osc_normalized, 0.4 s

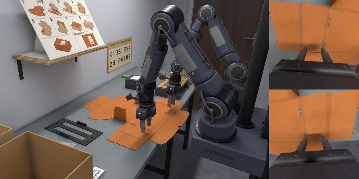R 371 -157 46, 0 12 -99, -1 -99 -12, 50. L 372 160 46, 0 -11 -99, 0 -99 11, 50. Base. Camera -51 1020 613, 46 -81 -37, -86 -51 3

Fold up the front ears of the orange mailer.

[-0.296, -0.099, -0.108, -0.032, -0.007, 0.000, 0.10, -0.291, 0.106, -0.107, 0.021, -0.002, -0.001, 0.10, 0.000, 0.000, 0.000]
